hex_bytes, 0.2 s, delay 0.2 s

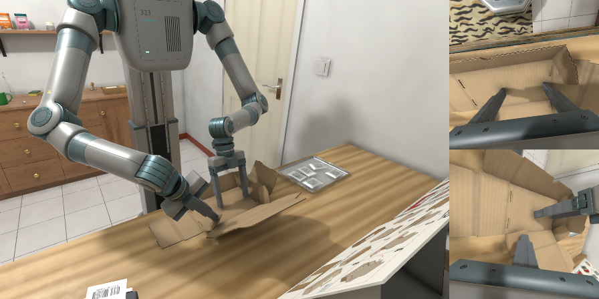R -24 515 579, 51 79 35, 65 -61 44, 0. L 43 550 706, 18 95 -27, 83 0 56, 100. Base. Camera 567, 1 45 89, 100 -2 0

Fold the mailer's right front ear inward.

9036AE6A781A78B805FFF8037FB7FC800800800375800800800
